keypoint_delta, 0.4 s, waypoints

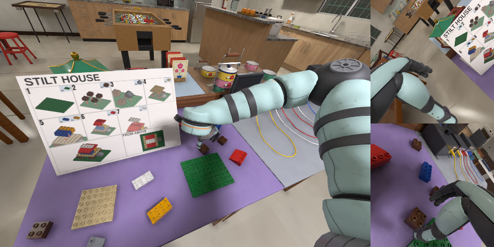R 122 411 329, 0 100 0, 78 0 62, 57, tips 12 4 104, 18 74 105, 3 74 105. L -406 89 34, 0 100 0, 34 0 -94, 81, tips 13 10 103, 18 -89 104, 3 -90 105. Base. Head -21 29. Camera 1243, 7 69 72, 99 -10 0

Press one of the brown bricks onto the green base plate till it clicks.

R501509499505500505493500496t500507500i500495500m500494500 L500500500 B500500500 E501500
